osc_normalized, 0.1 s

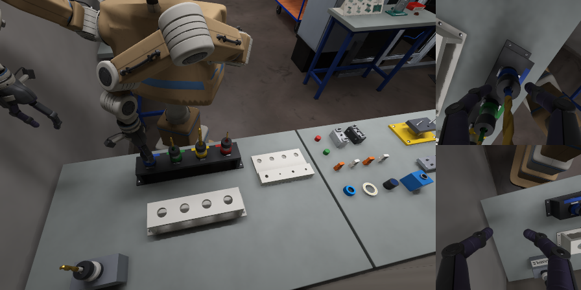R 418 -211 291, 0 0 -100, -21 98 0, 50, tips 0 -34 146, 0 33 147. L 352 47 155, -1 0 -100, -52 -86 0, 53, tips 0 35 146, 0 -35 147. Base. Camera 652 395 738, -57 -15 -81, -28 96 2

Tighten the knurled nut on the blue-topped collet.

[0.000, 0.000, 0.000, 0.000, 0.000, 0.000, 0.20, 0.000, 0.000, 0.000, 0.000, 0.000, 0.000, -0.002, 0.002, 0.000, 0.000, 0.000, 0.005, 0.16, 0.000, 0.000, 0.000, 0.000, 0.000, 0.000, 0.000, 0.000, 0.000]
